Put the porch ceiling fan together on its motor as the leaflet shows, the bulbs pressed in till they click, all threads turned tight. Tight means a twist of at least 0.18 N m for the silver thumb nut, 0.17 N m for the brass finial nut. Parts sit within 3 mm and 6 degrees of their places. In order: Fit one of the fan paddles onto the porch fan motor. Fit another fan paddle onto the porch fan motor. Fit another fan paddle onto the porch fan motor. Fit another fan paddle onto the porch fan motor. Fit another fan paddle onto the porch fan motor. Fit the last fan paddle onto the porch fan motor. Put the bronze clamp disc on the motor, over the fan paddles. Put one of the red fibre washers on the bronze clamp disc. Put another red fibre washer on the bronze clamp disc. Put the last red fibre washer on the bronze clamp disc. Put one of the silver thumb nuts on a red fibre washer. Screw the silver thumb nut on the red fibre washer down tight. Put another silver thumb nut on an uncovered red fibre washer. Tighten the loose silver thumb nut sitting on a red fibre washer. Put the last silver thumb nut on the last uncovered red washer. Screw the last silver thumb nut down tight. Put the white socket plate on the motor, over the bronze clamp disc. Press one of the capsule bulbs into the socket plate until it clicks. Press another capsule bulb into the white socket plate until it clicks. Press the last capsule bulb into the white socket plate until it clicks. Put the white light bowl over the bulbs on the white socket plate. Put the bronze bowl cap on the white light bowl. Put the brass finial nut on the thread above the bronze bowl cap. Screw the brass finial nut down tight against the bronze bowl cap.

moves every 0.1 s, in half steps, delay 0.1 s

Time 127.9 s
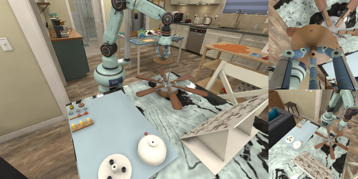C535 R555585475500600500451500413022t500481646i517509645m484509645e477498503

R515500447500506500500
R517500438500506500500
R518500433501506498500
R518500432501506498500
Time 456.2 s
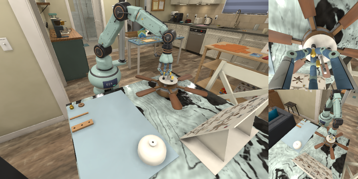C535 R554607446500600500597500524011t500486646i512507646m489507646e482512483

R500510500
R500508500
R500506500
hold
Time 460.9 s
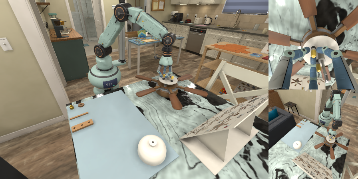C535 R554610446500600500597500526022t500481647i517510646m483510646e483513482

R500482500t500477500i520512500m480512500
R500460500t500467500i529517500m471517500
R500436500t500463500i533519500m467519500
R499416502500510500500t500462500i535520500m465520500
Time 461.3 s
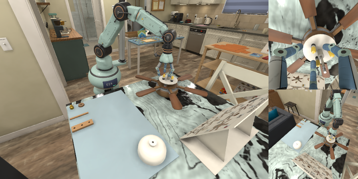C535 R554604446500600500597500526074t500453647i538522647m462522647e482512483

R497402505500526500500i526515500m475514500
R496402507502550500500i516509499m484509499
R495408512502576500500t500492499
R493418514502592501500i502501499
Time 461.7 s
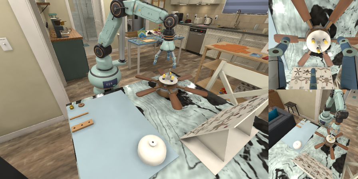C535 R553583447501600500600499498142t500421647i570540647m431540647e477507485

R491430515502596501500t500498500
R491440515502596501500
R491440515500596500500t500501500
R493446512500588500500
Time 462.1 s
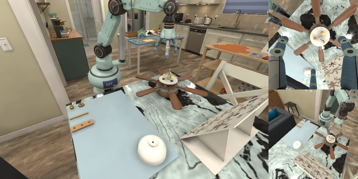C535 R552568450500600500573500431142t500418647i571541647m429541647e474505488

R494456510502572500500
R498472507502548501500
R499488502500520502500
R500500500500504500500
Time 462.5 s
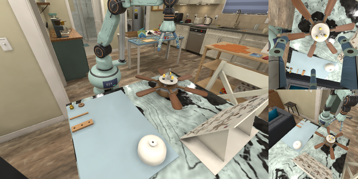C535 R551559452500600500534500406142t500418647i571541646m429541647e473503489

hold
hold
hold
R500500500 B499497501
B498494501
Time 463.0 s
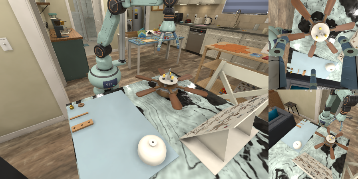C535 R551559452500600500533500406142t500418647i571541646m429541647e472503490

B498491502
B497488503
B496485503
B496482504
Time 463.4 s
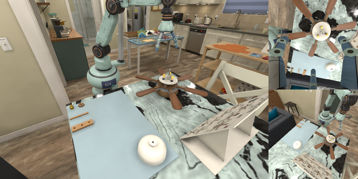C535 R547559452500600500534500406142t500418647i571541646m429541647e469503489

B495479505
B495476505
B494474505
B493472506
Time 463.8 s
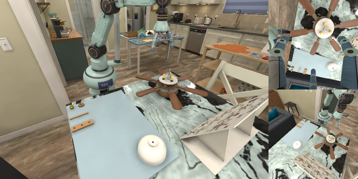C535 R539559451500600500535500406142t500418647i571541646m429541647e460503486

B493470507
B493468507
B492466507
B491465507
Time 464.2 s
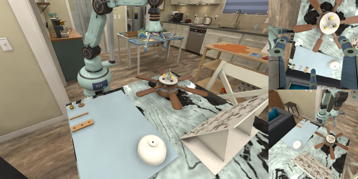C535 R527559449500600500537500407142t500418647i571541646m429541647e448503483

B491464508
B491462509
B491461509
B491462508
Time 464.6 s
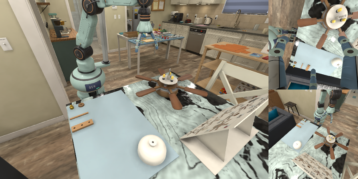C535 R513560447500600500539500408142t500418647i571541646m429541647e433503479

B491461508
B491461508
B491461509
B491462508
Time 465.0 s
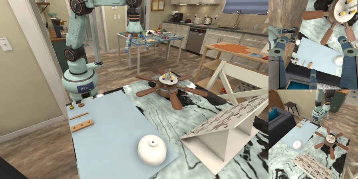C535 R498560443500600500542500409142t500418647i571541646m429541647e417503473

B491463508
B491464508
B492465508
B492466507
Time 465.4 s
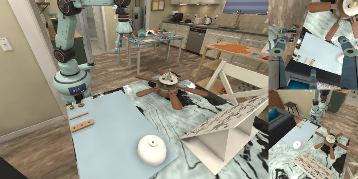C535 R483559440500600500544500410142t500418647i571541646m429541647e401503468

B493468507
B493470507
B493472506
B494474505
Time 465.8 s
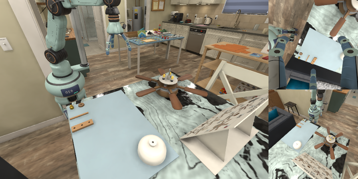C535 R471559437500600500546500411142t500418647i571541646m429541647e388503463

B494477505
B495479505
B496482504
B496485503
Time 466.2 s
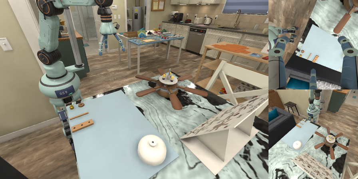C535 R461559434500600500547500412142t500418647i571541646m429541647e379503459

B497488503
B498490502
B499494501
B499497501
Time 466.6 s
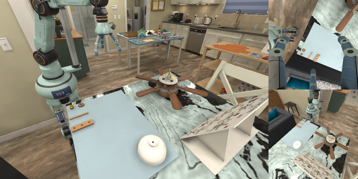C535 R456559433500600500548500412142t500418647i571541646m429541647e374503457

B500498501
B501495502
B502491503
B504486505
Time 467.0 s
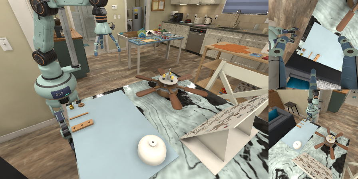C535 R456560433500600500548500413142t500418647i571541646m429541647e372503456

B505481507
B506477509
B507474510
B508471511
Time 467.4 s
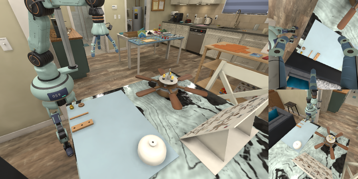C535 R452560428500600500550500414142t500418647i571541646m429541647e368503450

B509468512
B510466513
B510465514
B510464514
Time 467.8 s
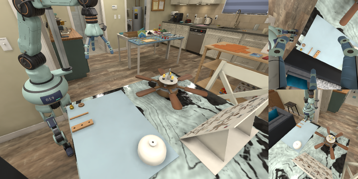C535 R445559421500600500553500415142t500418647i571541646m429541647e361503440

B510464514
B510464514
B510464514
B510466513
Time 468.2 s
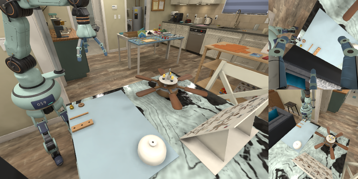C535 R438559412500600500557500418142t500418647i571541646m429541647e353503427

B509467513
B508470512
B508473510
B507477509
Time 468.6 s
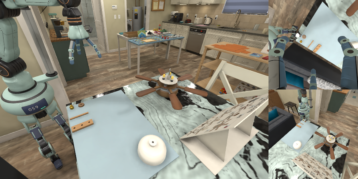C535 R431559404500600500560500420142t500418647i571541646m429541647e346503416

B505481508
B504485506
B503489504
B502493502
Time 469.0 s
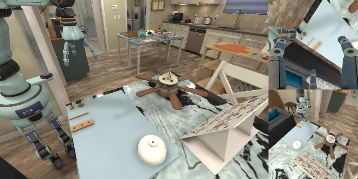C535 R428559398500600500562500422142t500418647i571541646m429541647e342503409

hold
B501499501
B502499501
B504498501
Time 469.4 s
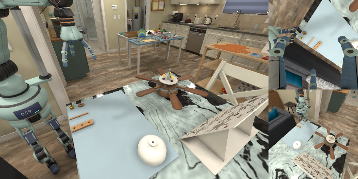C535 R427559397500600500563500422142t500418647i571541646m429541647e341503407

B506498501
B507497502
B508496502
B508496502
